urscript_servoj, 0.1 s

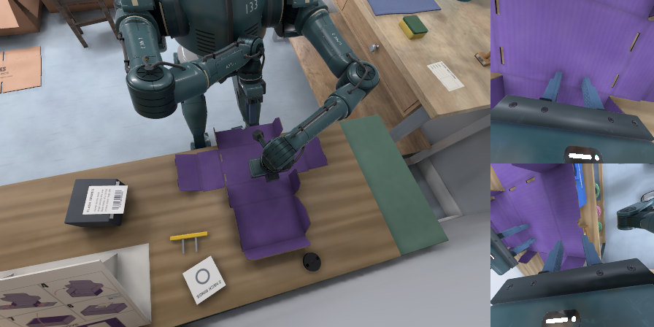R joints 101 -1 -98 127 74 -93 39, 282 42 839, 42 0 -91, -91 1 -42, 36. L joints 86 17 -92 82 93 -89 -116, 469 39 788, -13 0 -99, 2 100 0, 39. Torso joints 265. Base. Camera 684 -130 1463, -35 17 -92, 25 97 8
servoj([1.7542, -0.0190, -1.7140, 2.2130, 1.2925, -1.6150, 0.6824]) # right
rq_move(172) # right
servoj([1.4926, 0.2956, -1.6074, 1.4236, 1.6187, -1.5603, -2.0302]) # left
rq_move(165) # left
set_torso([0.265])
set_base([0.000, 0.000, 0.0000])

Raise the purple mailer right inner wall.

servoj([1.7825, 0.0892, -1.6669, 2.2851, 1.3365, -1.5948, 0.5645]) # right
rq_move(255) # right
servoj([1.4802, 0.2869, -1.6170, 1.4123, 1.6154, -1.5548, -2.0350]) # left
rq_move(162) # left
set_base([0.000, 0.000, 0.0003])
